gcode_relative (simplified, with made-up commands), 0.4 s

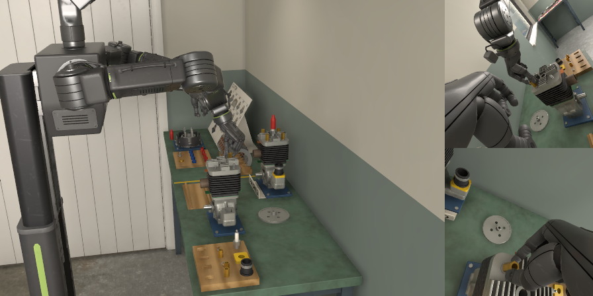R 516 32 237, -21 12 -97, 88 -41 -24, 3, tips 12 27 105, 13 48 106, 6 38 53, -9 35 47, -18 35 43. L 447 228 313, 12 -29 -95, -35 88 -31, 18, tips 14 -18 90, 14 -60 91, 5 -36 62, -8 -34 55, -18 -32 50. Base. Camera 230 -1392 776, 17 93 -34, 98 -18 -2

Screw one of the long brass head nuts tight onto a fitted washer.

T1 G91 G1 X-0.9 Y0.1 Z2.8 A0.0 B-0.2 C-17.9 S3.0
T1 M100 (thumb) -5.0 -20.9 7.1
T1 M100 (index) -3.8 21.0 8.3
T2 G91 G1 X0.0 Y0.0 Z0.0 A0.0 B0.0 C0.0 S18.3
